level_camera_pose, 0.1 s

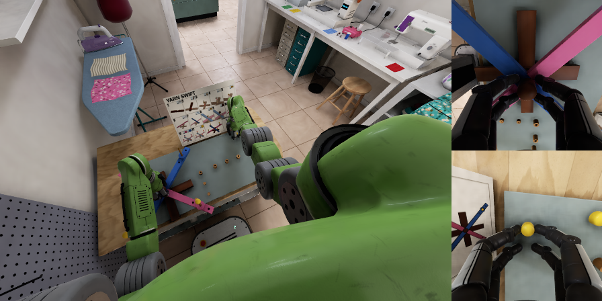R 52 788 592, 0 100 0, 52 0 -85, 19, tips 18 -15 147, 18 20 147, -18 15 147, -18 -16 147. L -302 707 207, 0 100 0, -43 0 90, 24, tips 19 20 146, 18 -20 146, -18 -20 146, -18 20 146. Base. Camera 813, 0 86 51, 100 0 0
R513697398500600500552500415019t500500500i500500500m500500500r500500500 L425677302500600500457500590024t500500500i500500500m500500500r500500500 B500500500

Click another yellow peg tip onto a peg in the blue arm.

R513697398500600500552500415018t500500499i500499500m500495500r500506500
